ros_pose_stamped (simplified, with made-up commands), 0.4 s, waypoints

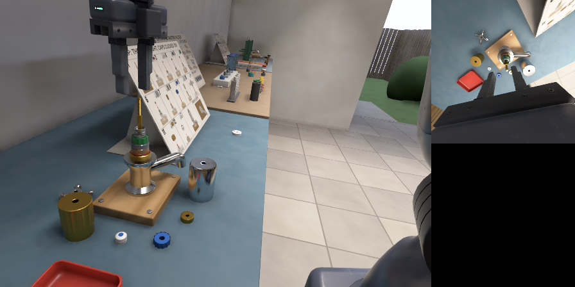R 452 -265 1090, 0 0 -100, -55 -83 0, 37. Camera 353 172 1194, -10 -90 -42, -99 6 11
pose: {position: {x: 0.4519, y: -0.2652, z: 1.0901}, orientation: {x: -0.957, y: 0.290, z: 0.001, w: 0.000}}
gripper: {position: 0.0370}

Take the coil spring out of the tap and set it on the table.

pose: {position: {x: 0.4450, y: -0.2716, z: 1.0074}, orientation: {x: -0.955, y: 0.298, z: 0.001, w: 0.000}}
